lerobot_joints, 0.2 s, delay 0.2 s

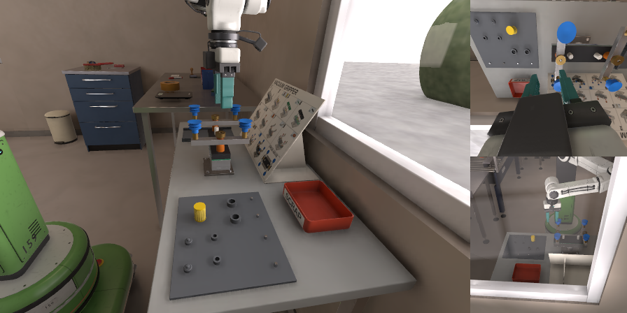R joints -47 88 101 127 -81 -82 87, 632 -82 263, 0 0 -100, -20 98 0, 42. Torso joints 560. Base. Camera 564 -649 395, 16 88 -45, 99 -16 3
{"j1.pos": -46.7, "j2.pos": 87.5, "j3.pos": 101.5, "j4.pos": 127.4, "j5.pos": -80.7, "j6.pos": -82.3, "j7.pos": 87.1, "grip.pos": 45, "t1.pos": 559.5, "forward.pos": 0.0, "left.pos": 0.0, "turn_left.pos": 0.0}

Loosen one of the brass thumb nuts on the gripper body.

{"j1.pos": -50.9, "j2.pos": 84.8, "j3.pos": 102.7, "j4.pos": 127.5, "j5.pos": -77.8, "j6.pos": -83.2, "j7.pos": 133.6, "grip.pos": 45, "t1.pos": 560.5, "forward.pos": 0.1, "left.pos": 0.1, "turn_left.pos": 0.0}
